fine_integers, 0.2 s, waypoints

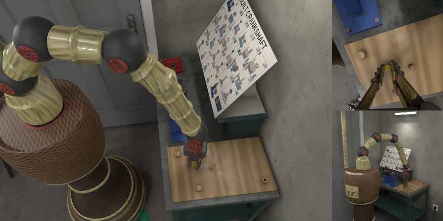R 521 -320 33, -1 0 -100, 85 -53 -1, 18. Base. Camera 302 -709 1096, 17 55 -82, 92 -39 -7
52131,-31968,3281,-27384,-15185,136,1835,0,0,0

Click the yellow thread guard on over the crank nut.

52206,-31980,4465,-27410,-15234,137,1161,79,1,0
